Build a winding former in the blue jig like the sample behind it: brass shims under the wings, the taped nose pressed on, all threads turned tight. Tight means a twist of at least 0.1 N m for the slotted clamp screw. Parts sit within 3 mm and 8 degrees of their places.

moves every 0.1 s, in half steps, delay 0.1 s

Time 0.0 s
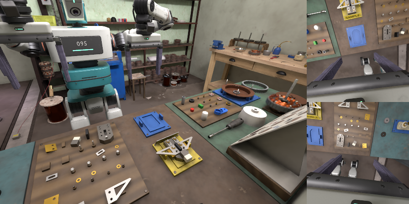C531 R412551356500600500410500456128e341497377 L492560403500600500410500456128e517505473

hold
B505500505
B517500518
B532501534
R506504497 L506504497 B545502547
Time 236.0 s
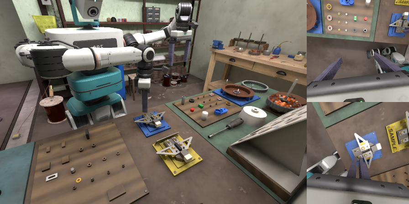C531 R493600390500600500498500400009e432529347 L539560459500600500426500433128e528527525

R500508500
hold
hold
R500500500
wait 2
R500502500
hold
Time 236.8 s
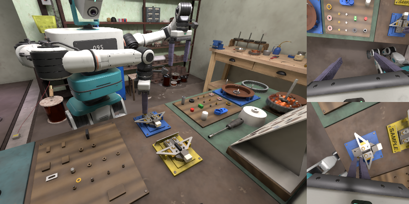C531 R493602390500600500497500400009e431530347 L539560459500600500426500433128e528527525

R500506498
R500510498
R500512500
R498512500
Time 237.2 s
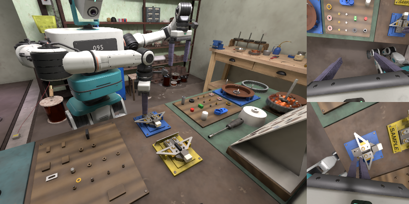C531 R493603390500600500497500400009e431531347 L539560459500600500426500433128e528527525

R498510500
R500500500
hold
hold
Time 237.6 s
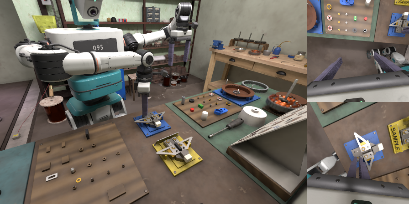C531 R492604390500600500497500400009e431532346 L539560459500600500426500433128e528527525

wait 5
R500498500
hold
hold
R498504498
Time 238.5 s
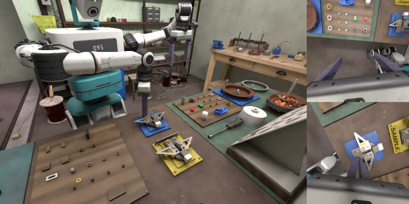C531 R492604390500600500497500400009e432532347 L539560459500600500426500433128e528527525

R498508498
R500508500
hold
R500500500
hold
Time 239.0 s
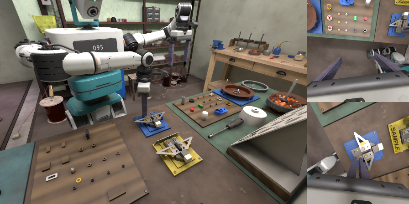C531 R492604390500600500497500400009e431532346 L539560459500600500426500433128e528527525

hold
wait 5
R500498500
hold
R502500500
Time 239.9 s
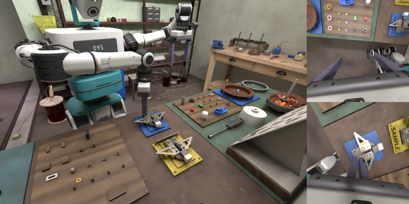C531 R492604390500600500497500400009e431532346 L539560459500600500426500433128e528527525

R502504498
R500508500
R500508500
hold
R500500500
hold
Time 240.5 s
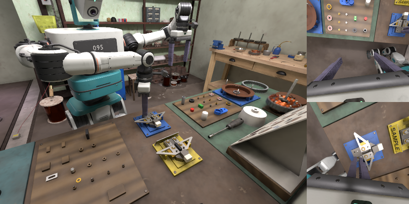C531 R493604390500600500497500400009e431532347 L539560459500600500426500433128e528527525

hold
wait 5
R500498500
hold
R498500502
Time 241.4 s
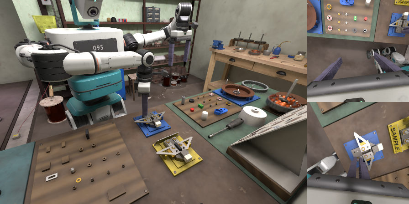C531 R493604390500600500497500400009e431532347 L539560459500600500426500433128e528527525

R498504502
R500508500
R500508500
R500500500
hold
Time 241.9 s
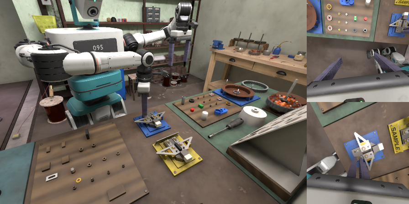C531 R492604390500600500497500400009e431532346 L539560459500600500426500433128e528527525

hold
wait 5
R500498500
R502498500
hold
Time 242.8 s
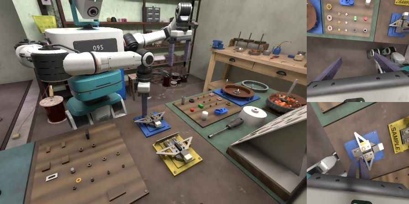C531 R492604390500600500497500400009e431532347 L539560459500600500426500433128e528527525

R502504500
R500508500
R500508500
hold
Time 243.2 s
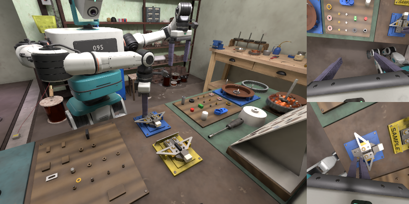C531 R493604390500600500497500400009e432532347 L539560459500600500426500433128e528527525

R500500500
hold
hold
hold
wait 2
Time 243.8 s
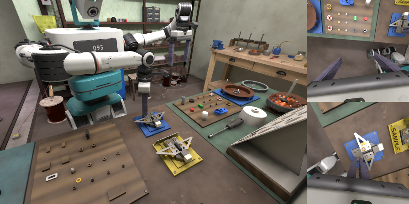C531 R493604390500600500497500400009e432532347 L539560459500600500426500433128e528527525

hold
R500498500
R500498498
R498500496
R498504496
R500508498
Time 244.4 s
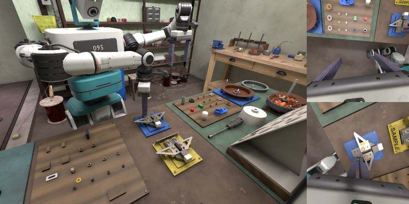C531 R492604390500600500497500400009e431532346 L539560459500600500426500433128e528527525

R500508500
R500500500
hold
hold
hold
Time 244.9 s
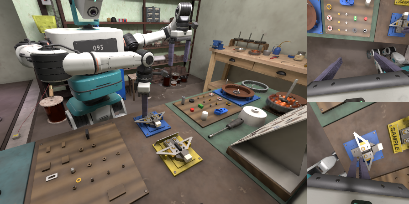C531 R492604390500600500497500400009e431532346 L539560459500600500426500433128e528527525

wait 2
R500492500
R500484500
R500486500
R500496502
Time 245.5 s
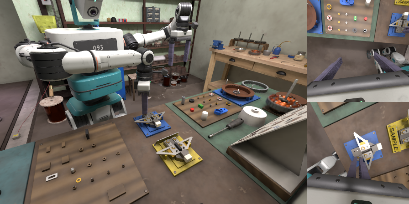C531 R492602390500600500497500400009e431531346 L539560459500600500426500433128e528527525

hold
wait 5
R498502500
R498506500
R500510500
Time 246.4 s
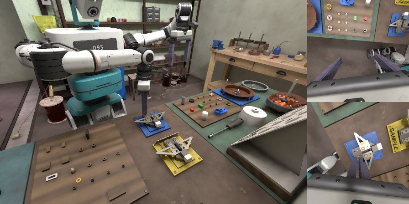C531 R492602390500600500497500400009e431531346 L539560459500600500426500433128e528527525

R500512500
R500500500
hold
hold
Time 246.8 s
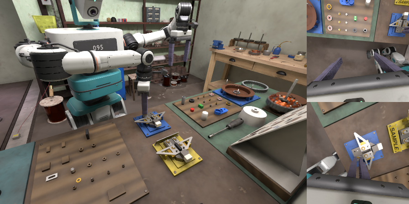C531 R492603390500600500497500400009e431531346 L539560459500600500426500433128e528527525

hold
hold
hold
R500496500
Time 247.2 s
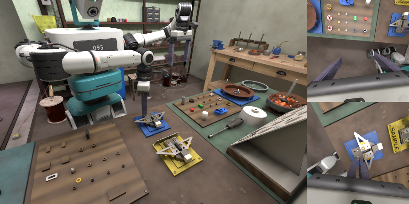C531 R492603390500600500497500400009e431531346 L539560459500600500426500433128e528527525

R500492500
hold
R502498500
hold
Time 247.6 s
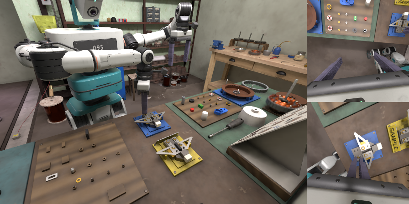C531 R492602390500600500497500400009e431531346 L539560459500600500426500433128e528527525

R502500502
hold
hold
hold
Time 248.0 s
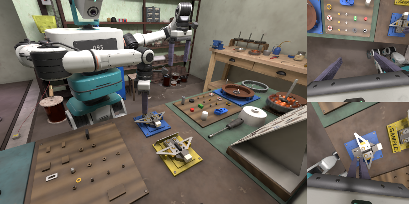C531 R492602390500600500497500400009e431531347 L539560459500600500426500433128e528527525

R500502500
R502504500
R504506500
R502508500
R500510500
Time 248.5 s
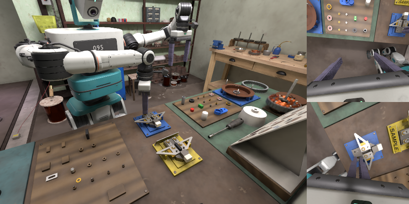C531 R493603390500600500497500400009e432531347 L539560459500600500426500433128e528527525

R500514500
R500500500
hold
hold
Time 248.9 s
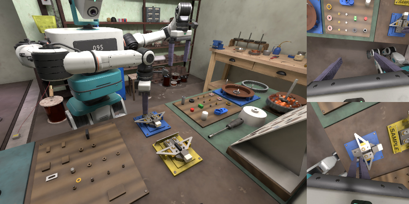C531 R493602390500600500497500400009e432531347 L539560459500600500426500433128e528527525

hold
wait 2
R500496500
R500494500
R498494500
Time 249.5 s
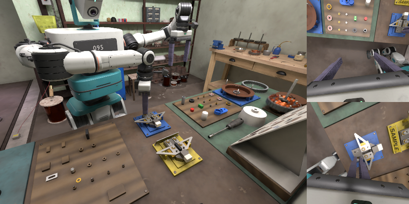C531 R493602390500600500497500400009e432531347 L539560459500600500426500433128e528527525

hold
R498500500
hold
hold
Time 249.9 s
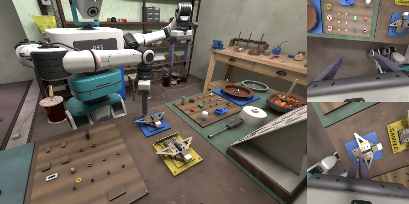C531 R493602390500600500497500400009e431531347 L539560459500600500426500433128e528527525

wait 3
R500502498
R500506496
R500510496
R500512500
R500512500
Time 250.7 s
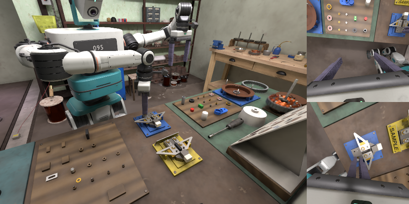C531 R493603390500600500497500400009e431531346 L539560459500600500426500433128e528527525

R500510500
hold
R500500500
hold
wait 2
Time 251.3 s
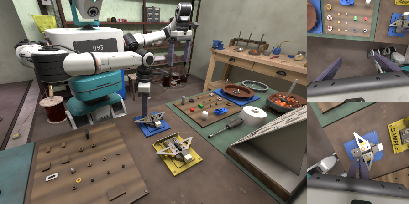C531 R493604390500600500497500400009e431532346 L539560459500600500426500433128e528527525

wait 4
R500498500
hold
R498498504
R498502504
R500506502
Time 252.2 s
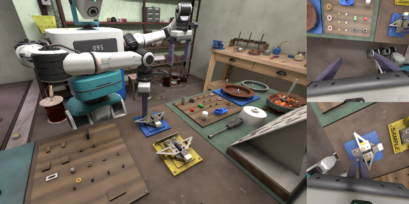C531 R492604390500600500497500400009e431532346 L539560459500600500426500433128e528527525

R500508502
hold
R500500500
hold
hold
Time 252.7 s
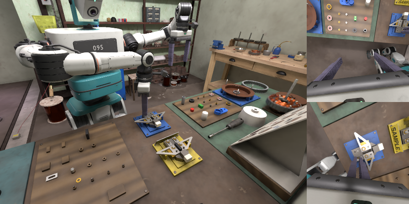C531 R492604390500600500497500400009e432532347 L539560459500600500426500433128e528527525

hold
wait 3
R500498502
hold
R498498500
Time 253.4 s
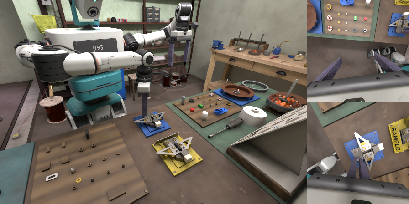C531 R492604390500600500497500400009e432532347 L539560459500600500426500433128e528527525

hold
R496504500
R498508500
hold
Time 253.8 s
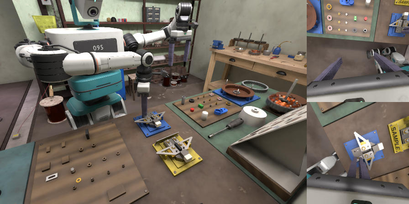C531 R492604390500600500497500400009e431532346 L539560459500600500426500433128e528527525

hold
hold
R498500500
R498496500
R500498498
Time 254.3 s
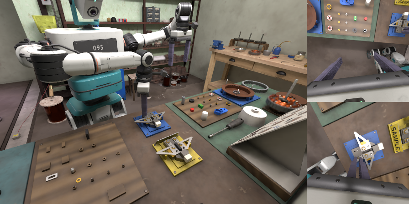C531 R492604390500600500497500400009e431532346 L539560459500600500426500433128e528527525

R500500498
R500506498
R500508498
hold
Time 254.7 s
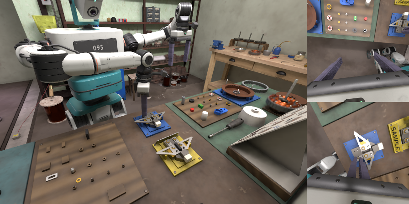C531 R492604390500600500497500400009e431532346 L539560459500600500426500433128e528527525

R500500500
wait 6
R500500498
R500498498
R504498500
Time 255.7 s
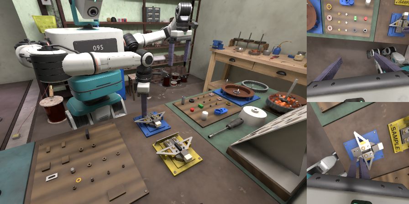C531 R492604390500600500497500400009e431532346 L539560459500600500426500433128e528527525

R506498503
R506502503
R502508502
R500508500
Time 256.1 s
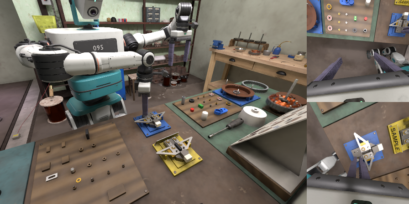C531 R493604390500600500497500400009e432532347 L539560459500600500426500433128e528527525

R500500500
hold
hold
hold
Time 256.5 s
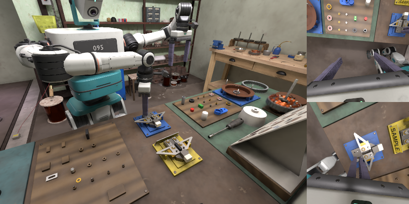C531 R493604390500600500497500400009e432532347 L539560459500600500426500433128e528527525

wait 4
R500498500
R498498500
hold
R498500502
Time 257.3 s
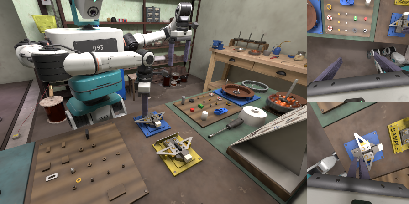C531 R493604390500600500497500400009e432532347 L539560459500600500426500433128e528527525

R498502502
R500504500
R502504498
R502504500
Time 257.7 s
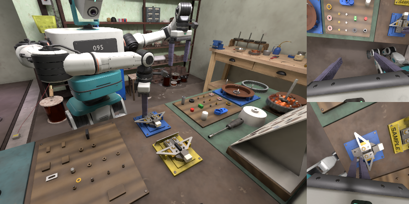C531 R492604390500600500497500400010e432532347 L539560459500600500426500433128e528527525

hold
R504504500
R504502500
R500500500500500500500
R502500500
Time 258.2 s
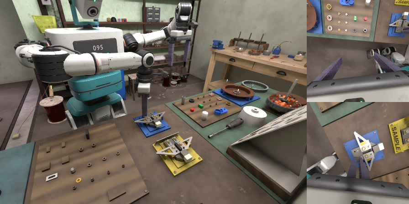C531 R492605390499600500497500400009e432532347 L539560459500600500426500433128e528527525

hold
hold
hold
hold
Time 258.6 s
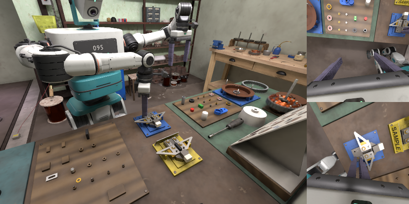C531 R492605390499600500497500400009e432532347 L539560459500600500426500433128e528527525

R504500500500500498510
R504500502500500498507
hold
hold
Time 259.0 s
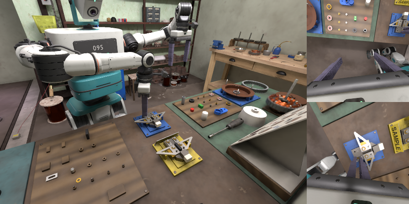C531 R492605390500600500497500400019e432532347 L539560459500600500426500433128e528527525

hold
hold
R498500498500500500494
hold
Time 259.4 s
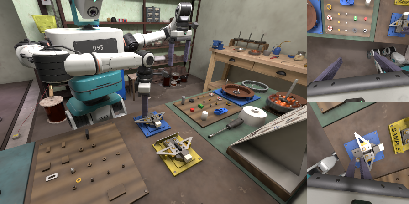C531 R493605390500600500497500400011e432532347 L539560459500600500426500433128e528527525

R500500500500500500497
hold
R500500500500502500497
R500500500500538500497
R500500500500578500500
